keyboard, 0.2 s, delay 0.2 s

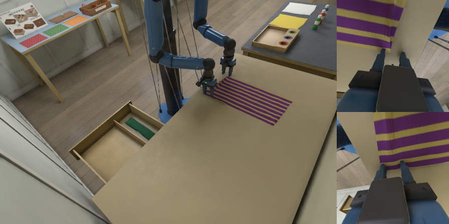R 153 885 938, 2 100 -1, 76 -2 -65, 41. L 313 885 1129, 1 100 -2, -73 2 68, 42. Base. Camera 1698, -9 74 67, 99 13 0

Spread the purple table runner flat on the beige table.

R> d1 r9 w1 j1 L> a1 r8 s1 x1
